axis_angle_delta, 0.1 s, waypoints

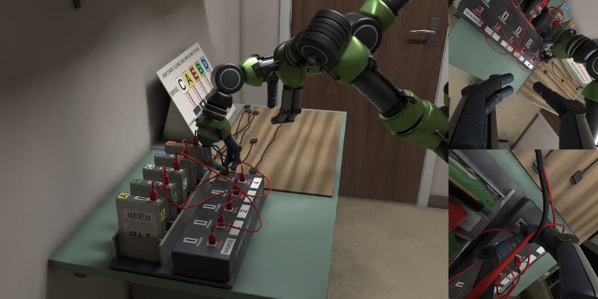R 622 109 106, -17 -11 -98, -62 -76 19, 2, tips 0 -2 142, 12 12 143, -12 24 147. L 470 223 322, 27 -27 -93, 52 -76 37, 31, tips 0 25 145, 12 -24 147, -12 -23 147. Base. Camera 312 1192 690, 25 -87 -43, -96 -27 -2

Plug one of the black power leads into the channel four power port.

right position: 0.0 0.2 -0.8; gripper: 0.0; thumb: 0.0 2.3 -1.6; index: 0.0 -3.0 -1.7; middle: 0.0 0.0 0.0
left position: 0.0 0.0 0.0; rotation: -0.98 0.16 0.10 0.6; gripper: 3.1; thumb: 0.0 0.0 0.0; index: 0.0 0.0 0.0; middle: 0.0 0.0 0.0
base: 0.0 0.0 0.0
